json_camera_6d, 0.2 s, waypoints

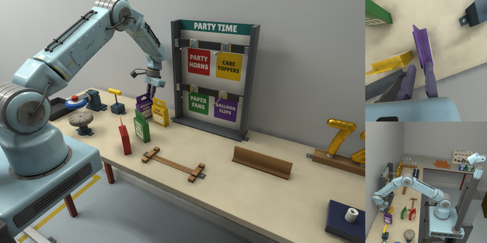R -161 -129 1148, -22 93 28, -69 -35 63, 21. Camera 598, -3 -86 -52
{"arm": {"position": [-0.161, -0.129, 1.148], "rotation": [-0.689, 0.056, -0.723, -0.691, -0.354, 0.631], "gripper": 0.021}}

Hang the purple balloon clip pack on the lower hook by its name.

{"arm": {"position": [-0.161, -0.129, 1.148], "rotation": [-0.689, 0.056, -0.723, -0.691, -0.354, 0.630], "gripper": 0.000}}
